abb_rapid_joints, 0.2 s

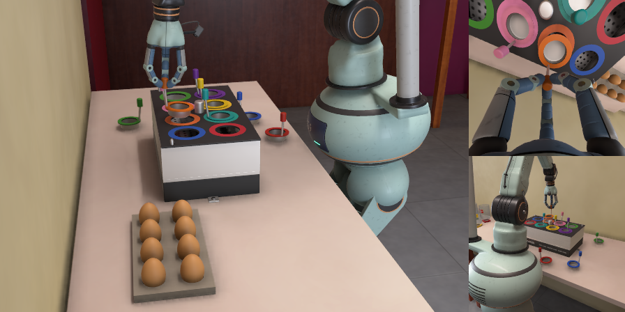R joints -12 19 100 -5 49 -70, 486 97 244, 8 -2 -100, 10 100 -1, 11, tips 0 -12 145, 12 7 146, -12 7 146. Torso joints 284. Base. Camera 584 1468 655, -17 -90 -41, -98 19 -1
MoveAbsJ [-12.3,19.1,100.3,-4.6,49.4,-69.5], vmax, fine, tool0;
g_MoveTo 10.5;
Set_thumb [0.0,-12.4,145.5];
Set_index [11.5,7.0,145.8];
Set_middle [-12.1,6.9,145.6];
Set_torso [284.4];
Set_base [0.0,0.0,0.0];

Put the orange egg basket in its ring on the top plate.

MoveAbsJ [-11.5,21.2,97.1,-2.5,53.6,-71.7], vmax, fine, tool0;
g_MoveTo 0.0;
Set_thumb [0.0,1.2,137.8];
Set_index [-6.1,-2.4,134.8];
Set_middle [2.8,-2.2,136.8];
Set_base [-0.2,-0.1,0.0];
